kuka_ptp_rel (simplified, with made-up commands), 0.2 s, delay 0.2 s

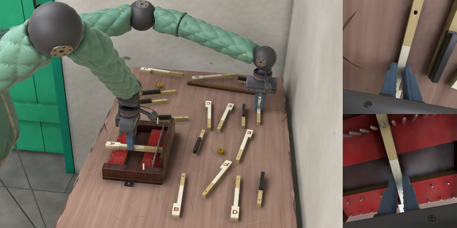R joints 131 10 -133 121 -64 45 85, 581 55 48, 0 0 -100, -1 -100 0, 11. L joints 98 37 -111 59 -76 79 -72, 1009 415 19, 0 0 -100, -100 1 0, 11. Torso joints 544. Base. Camera 892 -1284 1024, -11 84 -53, 99 13 1

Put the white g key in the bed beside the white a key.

R: GRIP(26.0)
L: GRIP(6.3)
